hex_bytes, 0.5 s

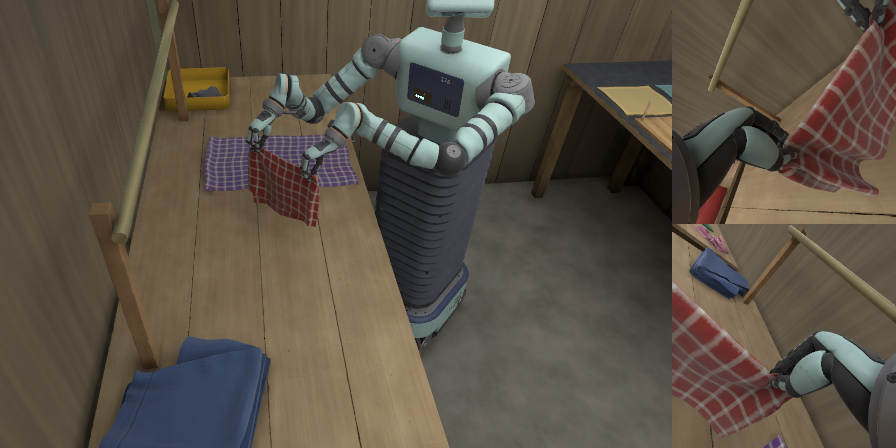R -204 866 1327, -16 96 -21, -65 -27 -71, 0, tips 10 31 104, 18 38 104, 3 41 106. L -42 868 1199, -15 97 -19, 80 24 55, 0, tips 15 -34 103, 18 -47 104, 4 -43 105. Base. Camera 1893, 2 66 75, 100 -4 0

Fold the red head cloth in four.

7F7800802800800800FFF8008008008008008008008008008087FE801800800800FFF8008008008008008008008008004904E14AB
